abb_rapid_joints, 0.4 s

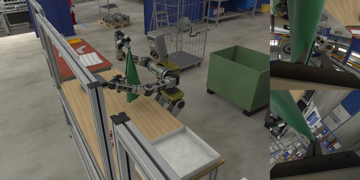R joints 109 18 -35 76 -63 81 -157, 367 16 1388, 0 95 -31, -87 15 47, 3. L joints 92 13 -69 43 -17 113 -77, 442 24 1145, -75 -64 -14, 65 -76 0, 43. Torso joints 333. Base. Camera 1058 1549 1977, -37 -78 -51, -89 46 -6
T_ROB_R: MoveAbsJ [109.2,18.1,-34.9,76.0,-63.1,81.0,-157.2], vmax, fine, tool0;
T_ROB_R: g_MoveTo 2.9;
T_ROB_L: MoveAbsJ [91.8,13.1,-69.4,42.7,-17.0,113.0,-76.9], vmax, fine, tool0;
T_ROB_L: g_MoveTo 42.8;
Set_torso [333.4];
Set_base [0.0,0.0,0.0];

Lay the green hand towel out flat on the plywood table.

T_ROB_R: MoveAbsJ [109.1,18.1,-34.9,76.0,-63.1,81.0,-157.2], vmax, fine, tool0;
T_ROB_R: g_MoveTo 2.4;
T_ROB_L: MoveAbsJ [90.8,14.9,-69.2,47.9,-16.9,109.9,-76.1], vmax, fine, tool0;
Set_base [-0.1,0.0,0.0];
